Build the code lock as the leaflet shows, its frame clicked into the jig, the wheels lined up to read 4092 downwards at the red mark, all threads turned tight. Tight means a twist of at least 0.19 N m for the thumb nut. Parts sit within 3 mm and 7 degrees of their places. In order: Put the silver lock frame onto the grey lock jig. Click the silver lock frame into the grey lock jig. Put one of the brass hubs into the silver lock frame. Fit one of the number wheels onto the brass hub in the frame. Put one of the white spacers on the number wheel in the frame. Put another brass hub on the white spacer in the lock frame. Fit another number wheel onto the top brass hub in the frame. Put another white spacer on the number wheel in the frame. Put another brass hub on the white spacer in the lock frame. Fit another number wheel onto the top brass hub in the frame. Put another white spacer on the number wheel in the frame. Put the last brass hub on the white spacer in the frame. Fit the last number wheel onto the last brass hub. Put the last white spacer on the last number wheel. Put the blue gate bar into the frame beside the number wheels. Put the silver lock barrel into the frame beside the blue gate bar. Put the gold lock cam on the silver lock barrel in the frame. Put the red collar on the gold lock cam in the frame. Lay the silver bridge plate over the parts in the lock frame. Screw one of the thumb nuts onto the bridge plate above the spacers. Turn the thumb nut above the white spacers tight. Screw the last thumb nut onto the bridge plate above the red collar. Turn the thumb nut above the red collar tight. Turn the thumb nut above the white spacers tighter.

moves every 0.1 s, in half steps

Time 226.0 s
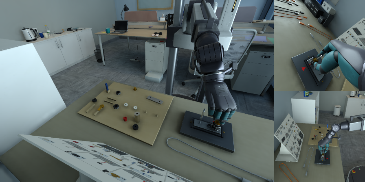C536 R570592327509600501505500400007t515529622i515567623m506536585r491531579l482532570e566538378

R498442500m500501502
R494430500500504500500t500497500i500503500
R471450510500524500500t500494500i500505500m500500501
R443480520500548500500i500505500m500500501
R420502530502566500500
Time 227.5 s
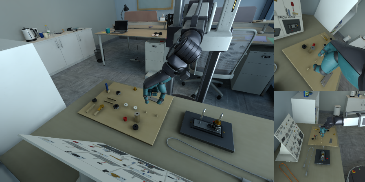C536 R512589349500600490401501513016t515523622i515572623m506536587r491531579l482532570e549535376

R400520534504584502500
R400522536504584500500
R402522536502586500500
R402520534502586500500
R402520534502584500500
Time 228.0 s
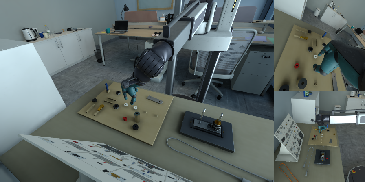C536 R483594359493600495446501584016t515523622i515572623m506536587r491531579l482532570e521540363

R410520531502576500500
R424518526502564500500
R451522516502542500500
R479528508502518500500
R494520502
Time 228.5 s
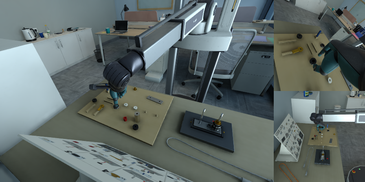C536 R469600364492600499485499599016t515523622i515572623m506536587r491531579l482532570e496545358

R498506500500500500500
hold
R500500500
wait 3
R502500500
hold
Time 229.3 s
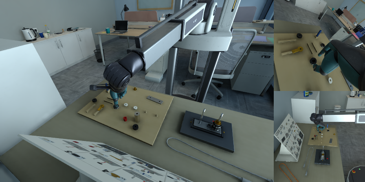C536 R469601364491600499485500599016t515523622i515572623m506536587r491531579l482532570e496546358

hold
hold
R494514500
R490528501t500501500i500501500
R492532501t500505500i500498500
R496528500
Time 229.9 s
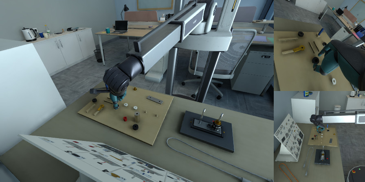C536 R468605365492600499485499599015t515524622i515572623m506536587r491531579l482532570e495550358

R498516500
Rt500504500i500498500
R500502500i500498500
hold
Rt500504500i500497500
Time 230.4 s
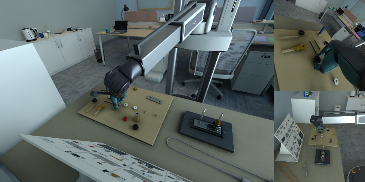C536 R468607365491600499485500599009t515528622i515569623m506536587r491531579l482532570e495552358

Rt500501500i500501500
Rt500505498i500496499m500499498r500499497l501500499
Rt500506498m500498496r500499496l501499496
Ri500494499
Rm500498496r500499496l501499496
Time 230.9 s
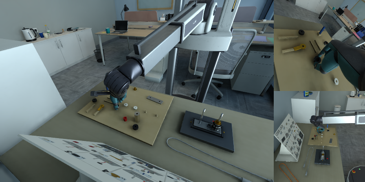C536 R468607365492600499485500599007t515530621i515568622m506535584r491531576l482532568e495552358

Ri501495500m500498496r500499496l501499496
Rt500506499m500498496r500499496
Rm500499496r500499496l501500497
Rt500507499i501493499m500499496r500499496l501500497
Rt500508498r500499496
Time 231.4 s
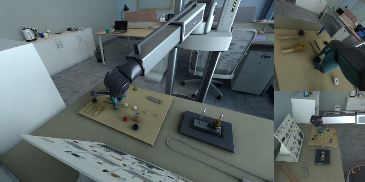C536 R468607365491600499485500599006t515530622i515568623m506533579r492529571l483531562e495552358

Rm500500497r500500496
hold
R498500500
R500486498
R506472498500494500500m500500499r500500497
R529468490500470500500
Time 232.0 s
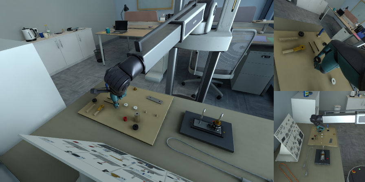C536 R469604364492600499483500599005t515530622i515567623m507533575r492529568l483531560e496549358

R557470480500446500500
R574472472500428500500
R582476468500420500500
R586478467500416500500
R586478467498416500500
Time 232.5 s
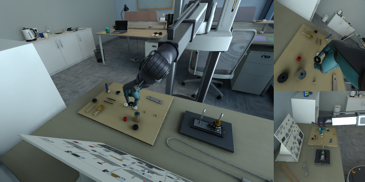C536 R488597357495600494426500567005t515530622i515568623m507533575r492529568l483531560e526543365

R586476467498416500500
R586476467498416500500
R584478467498416498500
R584478467498416498500
R586476465498414498500
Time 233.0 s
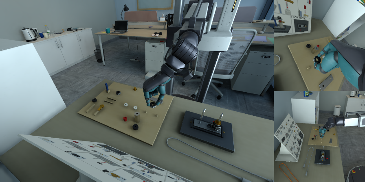C536 R512591348501600492400500493005t515530622i515568623m507533575r492529568l483531560e549537380

R584476465498416498500
R584476465498416498500
R584478465498416498500
R584476465498414498500
R584476465500414496500
